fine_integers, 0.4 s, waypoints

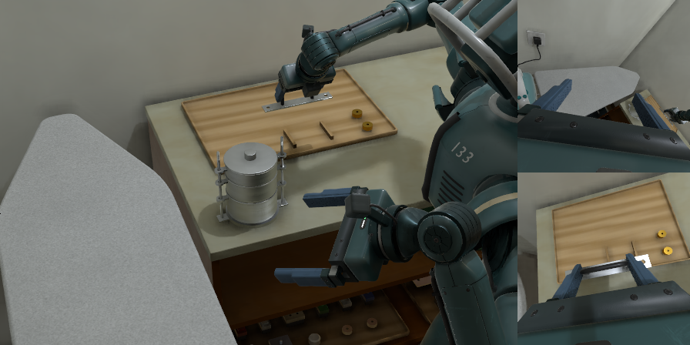R 400 -491 173, 24 -54 -81, -91 -41 0, 78. L 362 312 450, 84 -36 -40, -27 -92 28, 110. Base. Camera 333 1161 1199, 8 -79 -60, -100 -8 -2
39988,-49096,17295,22676,-14679,7430,7772,36229,31211,45035,23397,-1120,14431,11000,0,0,0

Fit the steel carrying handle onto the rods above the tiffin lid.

42610,-40975,22680,22755,-14592,7448,6775,36227,31229,45032,23394,-1122,14428,11000,1,1,2
